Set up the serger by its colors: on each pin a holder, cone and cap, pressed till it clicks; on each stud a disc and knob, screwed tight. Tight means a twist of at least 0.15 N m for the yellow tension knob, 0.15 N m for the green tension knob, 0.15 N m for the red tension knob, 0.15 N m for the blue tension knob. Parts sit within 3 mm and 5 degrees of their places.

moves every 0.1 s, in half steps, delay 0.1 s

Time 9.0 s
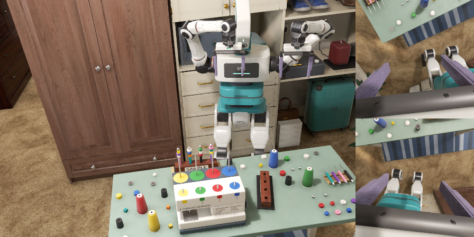C532 R556708671500600500402500519128e508659726 L640714662500600500402500519128e691671711

hold
R500496500 L500496500
R500484500e500484500 L500484500e500484500
R500470500e500468500 L500470500e500468500
R500458500e500460500 L500458500e500458500
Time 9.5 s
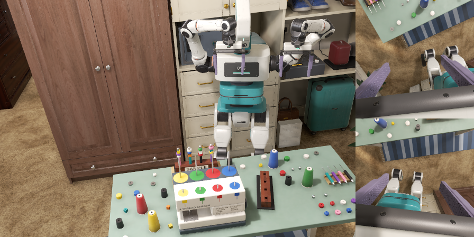C532 R556704671500600500402500519128e508656726 L640710662500600500402500519128e691667711

R500450500e502458499 L500450500e496456500
R500450500e503458498 L500448500e497456499
R500456500e502458499 L500456500e500458500
R500458500e500458500 L500460500e500458500
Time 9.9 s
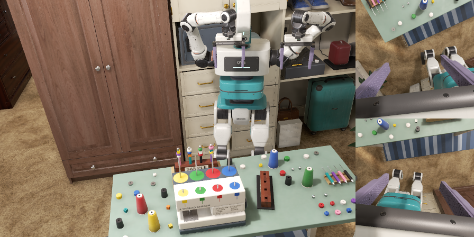C532 R556695671500600500402500519128e508649726 L640701662500600500402500519128e691660711

R500460500e500458500 L500462500e500458500
R500462500e500458500 L500460500e500460500
R500460500e500460500 L500458500e500460500
R500460500e500460500 L500460500e500460500
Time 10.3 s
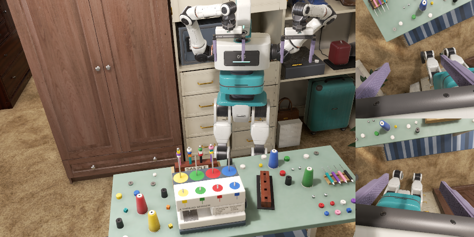C532 R556685671500600500402500519128e509638726 L640690662500600500402500519128e691649711

R500464500e497460499 L500466500e502462499
R500474500e496460500 L500474500e506464498
R500488500 Le504480500
L500498500
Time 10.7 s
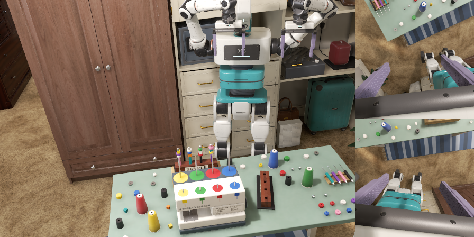C532 R556679671500600500402500519128e508630726 L640685662500600500402500519128e691642711

hold
hold
hold
hold
B501500497
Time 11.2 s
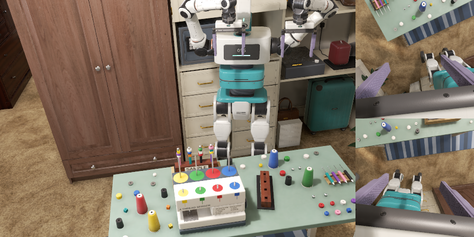C532 R556679671500600500402500519128e508630726 L640685662500600500402500519128e691642711

B503500491
B506500484
B509500476
R497500499 B512500469
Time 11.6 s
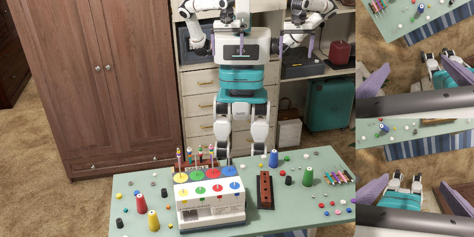C532 R553679670500600500402500522128e507630726 L636685659500600500402500522128e690642707

R497500499 L499500498 B515499462
B517499456
B519499450
L497500499 B521499444
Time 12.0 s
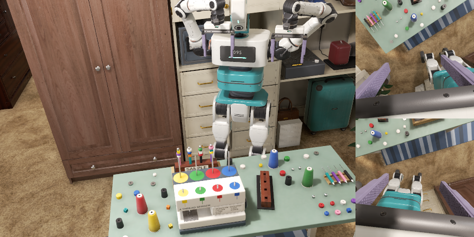C532 R538679669500600500407500536128e501630731 L620685645500600500407500536128e679642684

B523499438
B525499434
B527498430
R498500501 B528498426
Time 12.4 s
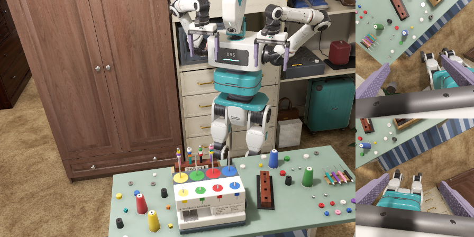C532 R521679669500600500414500551128e496630736 L597685632500600500414500551128e665642664

B529498422
B530498420
B531497419
B531497418
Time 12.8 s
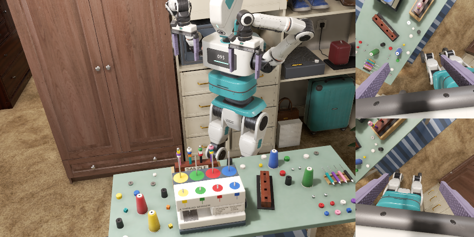C532 R498679675500600500429500570128e489630746 L563685621500600500429500570128e637642637

B531498417
B531498416
B531498417
B530497419
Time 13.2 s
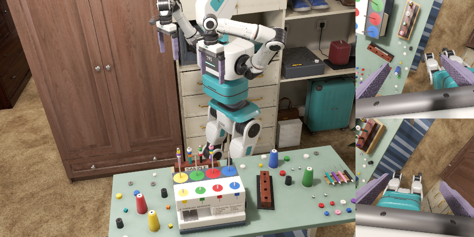C532 R473679689500600500452500587128e484630762 L520685619500600500451500587128e590642611

B530498422
B529498425
B527498428
B525498431
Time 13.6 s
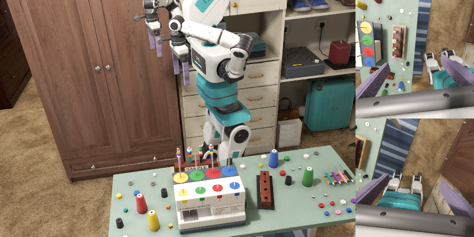C532 R458679704500600500470500596128e484630770 L489685625500600500470500595128e561642604

B524499436
B522499442
B520499447
B518499453
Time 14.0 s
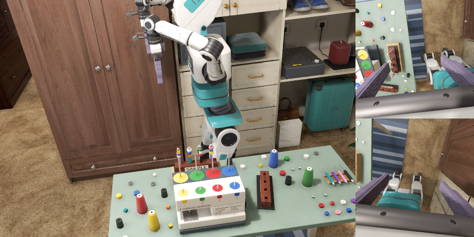C532 R446679721500600500491500600128e486630782 L460685637500600500491500600128e522642602

B516499459
B513500466
R501500497 B510500473
B507500480
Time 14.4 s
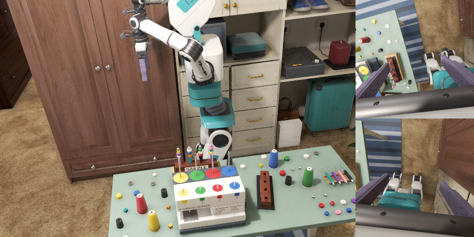C532 R441679730500600500501500600128e487630787 L447685646500600500501500600128e507642604

L503498498 B505500487
hold
B501500502
B502500509
